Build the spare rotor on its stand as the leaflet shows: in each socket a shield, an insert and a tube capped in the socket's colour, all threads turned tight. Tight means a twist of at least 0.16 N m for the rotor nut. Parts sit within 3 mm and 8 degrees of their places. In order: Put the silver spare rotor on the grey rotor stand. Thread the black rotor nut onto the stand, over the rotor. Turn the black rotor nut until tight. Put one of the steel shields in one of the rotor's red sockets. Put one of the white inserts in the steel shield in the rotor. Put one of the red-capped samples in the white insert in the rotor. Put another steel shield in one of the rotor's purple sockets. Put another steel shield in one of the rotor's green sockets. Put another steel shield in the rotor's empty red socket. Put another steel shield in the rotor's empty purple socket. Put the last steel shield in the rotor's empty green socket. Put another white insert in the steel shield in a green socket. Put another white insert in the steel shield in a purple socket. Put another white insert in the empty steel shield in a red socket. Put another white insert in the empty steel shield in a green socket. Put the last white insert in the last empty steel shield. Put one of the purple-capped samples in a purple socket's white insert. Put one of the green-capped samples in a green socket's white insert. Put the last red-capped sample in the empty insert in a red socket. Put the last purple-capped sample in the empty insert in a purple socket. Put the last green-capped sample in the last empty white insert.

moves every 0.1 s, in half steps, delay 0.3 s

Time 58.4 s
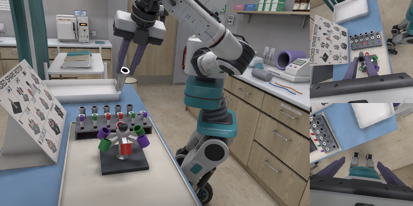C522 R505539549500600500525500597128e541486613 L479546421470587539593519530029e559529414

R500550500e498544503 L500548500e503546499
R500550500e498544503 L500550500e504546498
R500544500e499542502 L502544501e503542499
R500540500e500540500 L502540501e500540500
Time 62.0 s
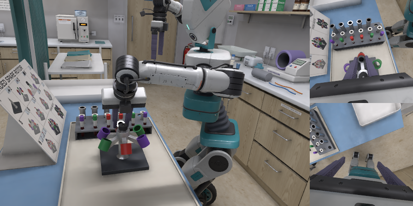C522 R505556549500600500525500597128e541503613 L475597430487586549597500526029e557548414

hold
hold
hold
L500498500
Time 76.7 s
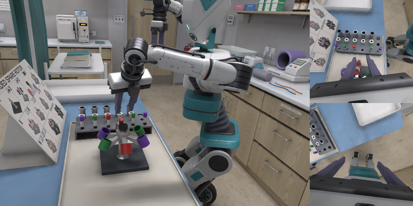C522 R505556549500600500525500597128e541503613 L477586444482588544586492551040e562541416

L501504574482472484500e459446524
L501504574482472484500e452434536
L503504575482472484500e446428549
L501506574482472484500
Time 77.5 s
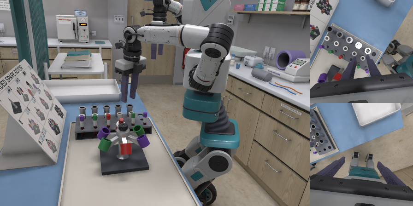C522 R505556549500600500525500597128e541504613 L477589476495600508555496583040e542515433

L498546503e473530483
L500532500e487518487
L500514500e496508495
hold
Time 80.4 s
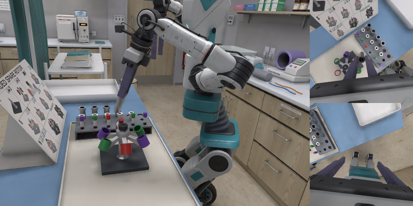C522 R505556549500600500525500597128e541503613 L475571431462592512516493598029e566543416

L497536456504490512500
L498532480501494506500
hold
L500502500
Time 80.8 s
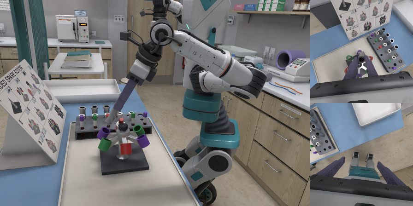C522 R505556549500600500525500597128e541503613 L475577417452587513508490599028e575549416

hold
hold
L499504502499500502500
L496508502497498501500
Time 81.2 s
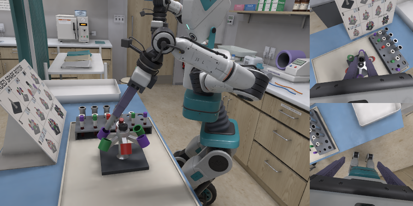C522 R505556549500600500525500597128e541503613 L475578417452587512507490599029e576549416

L492514502
L488522504
L480536506
L472546506
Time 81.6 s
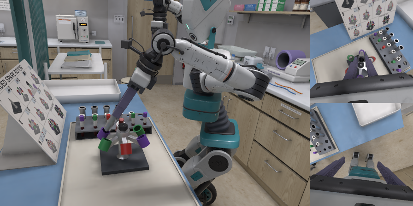C522 R505556549500600500525500597128e541503613 L474580417451587511506491599029e576549416

L471554508
L471552508499500502500
L477540507
L485528505
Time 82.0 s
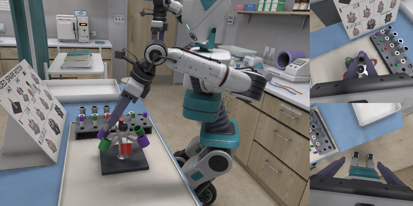C522 R505556549500600500525500597128e541503613 L468590418452587511506491599028e573551415

L493514503
hold
hold
L500500500500500500511
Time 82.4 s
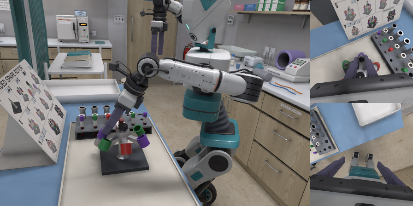C522 R505556549500600500525500597128e541503613 L464597420451587511506491599029e571552415

hold
hold
hold
L503488502
L511470505501496498500
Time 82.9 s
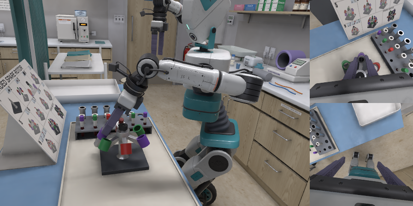C522 R505556549500600500525500597128e541503613 L464597420451587510506491599040e571552415

L513468525502486494500
L505480553504474490500
L499494570503468488500
L496498573503466488500
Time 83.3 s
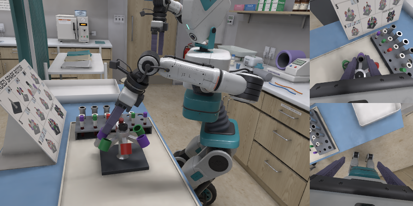C522 R505556549500600500525500597128e541503613 L466593421452587509503491600040e572550415

L498498574503464488500
L498496574503464488500
L496496573505466489500
L496498571505468489500
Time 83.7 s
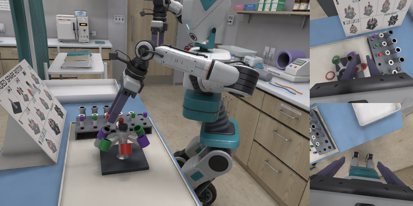C522 R505556549500600500525500597128e541503613 L466591436459591500478490597040e563545415

L499498566505470489500e412510504
L500498557504474490500e433490512
L499496551503476492500e459452524
L499496554504476493500e469424537
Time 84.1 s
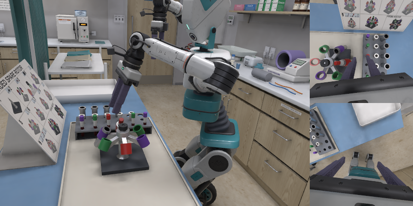C522 R505556549500600500525500597128e541503613 L466590453469595492450492586040e544546415

L498494567505472492500
L498496574505468489500
L497502576505466489500
L498514567505468489500
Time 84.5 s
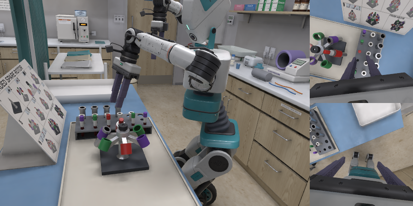C522 R505556549500600500525500597128e541503613 L466590463477597488436494576040e535530423

L498534544503474492500
L499546521502484497500
L500546507
L499536502502498501500
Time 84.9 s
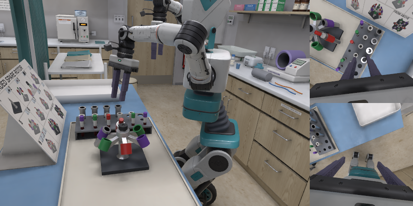C522 R505556549500600500525500597128e541503613 L466592478489598485419500558040e525517437

L498520499
hold
hold
L500498500500500500460
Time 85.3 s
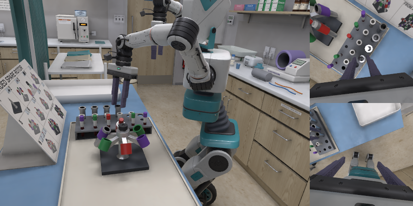C522 R505556549500600500525500597128e541503613 L465601480491598485416500554040e523518438

hold
hold
hold
hold
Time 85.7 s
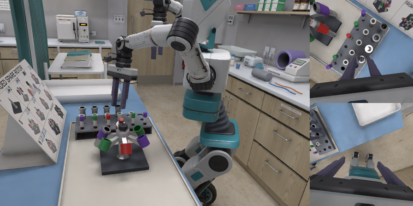C522 R505556549500600500525500597128e541503613 L465601480491598485416500554036e523518438

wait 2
L500484500
L500460500
L500428500
L501404498
